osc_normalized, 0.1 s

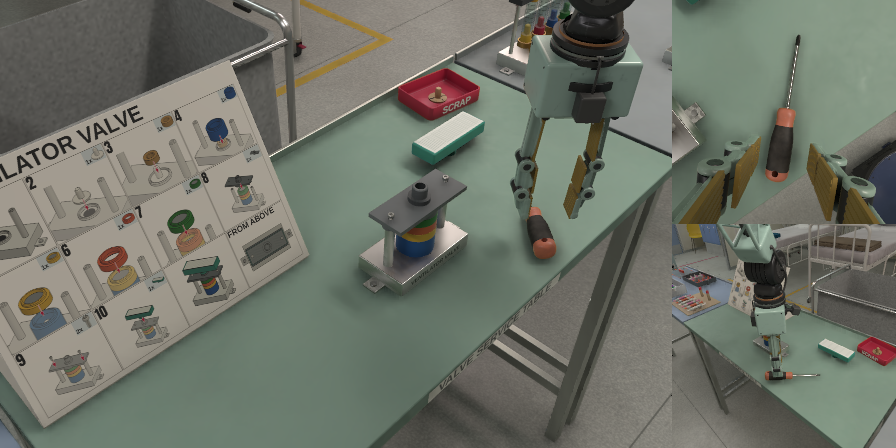R 727 270 77, 0 0 -100, -70 -72 0, 58. Camera 379 1066 736, 53 -54 -66, -71 -70 0

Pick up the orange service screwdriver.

[0.001, 0.001, -0.004, 0.000, 0.000, 0.000, 0.34]
